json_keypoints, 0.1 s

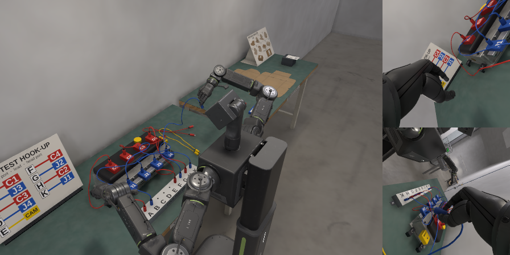R 391 -281 339, 27 38 -89, -28 91 30, 3, tips 14 29 104, 13 51 105, 6 38 52, -8 36 47, -18 35 42. L 380 429 236, 30 12 -95, -92 29 -25, 15, tips 12 -20 104, 13 -58 105, 5 -36 62, -8 -34 56, -18 -33 50. Base. Camera -352 849 1137, 48 -66 -58, -81 -59 1
{"right": {"points": [359.2, -326.3, 445.2, 394.6, -291.7, 335.2, 388.1, -270.9, 342.1], "thumb": [13.9, 28.8, 103.8], "index": [13.1, 50.5, 104.8], "middle": [5.6, 37.9, 52.4], "ring": [-8.2, 35.9, 46.5], "little": [-18.2, 35.0, 42.4]}, "left": {"points": [344.1, 414.4, 349.3, 363.5, 433.9, 231.2, 395.7, 423.7, 240.0], "thumb": [12.1, -19.8, 104.0], "index": [13.1, -58.2, 105.0], "middle": [5.3, -36.5, 61.8], "ring": [-8.1, -34.0, 55.6], "little": [-17.8, -32.6, 49.7]}, "base": [0.0, 0.0, 0.000]}

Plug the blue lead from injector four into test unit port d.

{"right": {"points": [336.2, -296.5, 462.4, 385.3, -254.0, 361.0, 376.7, -236.7, 366.0], "thumb": [14.9, 44.8, 97.8], "index": [16.1, 34.0, 98.3], "middle": [5.6, 37.2, 53.2], "ring": [-8.2, 35.8, 46.5], "little": [-17.7, 34.2, 43.2]}, "left": {"points": [344.7, 414.6, 349.0, 364.1, 433.9, 230.8, 396.3, 423.7, 239.6], "thumb": [12.2, -19.9, 104.0], "index": [13.0, -57.9, 105.0], "middle": [5.3, -36.0, 61.7], "ring": [-8.1, -33.8, 55.2], "little": [-17.4, -32.7, 49.2]}, "base": [0.0, -0.1, 0.000]}
